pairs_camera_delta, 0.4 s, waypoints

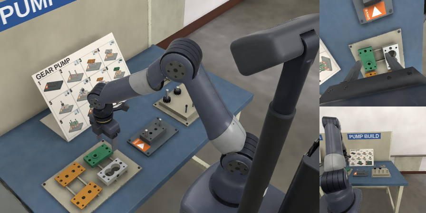R -195 130 1302, -1 73 68, 75 46 -48, 73. Base. Camera 1081, 2 -74 -67

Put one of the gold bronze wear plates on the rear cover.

position x=-116 y=+53 z=-51 rotation rx=-0.3 ry=-1.2 rz=-1.1 | base forward=+0 left=+0 turn_left=+0.0
